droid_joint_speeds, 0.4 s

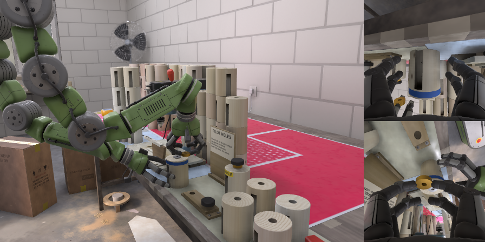R joints 23 8 9 98 74 -134 -106, 512 -271 144, 26 32 -91, -78 62 0, 26, tips 18 -21 131, 18 20 131, -18 14 129, -18 -14 129. L joints -50 -5 22 59 -36 -25 -35, 490 -196 44, 72 -48 -49, 56 83 1, 98, tips 19 57 146, 18 -57 147, -18 -57 147, -18 57 147. Torso joints 737. Base. Camera -152 -965 466, 67 71 -22, 72 -69 -2

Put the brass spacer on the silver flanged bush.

[-0.39, 0.01, -0.02, -0.02, -0.28, 0.30, 0.13, 0.91, 0.000, 0.000, 0.000, 0.000, 0.004, 0.000, 0.000, 0.000, 0.000, 0.000, 0.000, 0.000, 0.00, 0.00, 0.00, 0.00, 0.00, 0.00, 0.00, 0.22, 0.000, 0.000, 0.000, 0.000, 0.000, 0.000, 0.000, 0.000, 0.000, 0.000, 0.000, 0.000, 0.000, 0.000, 0.000, 0.000]
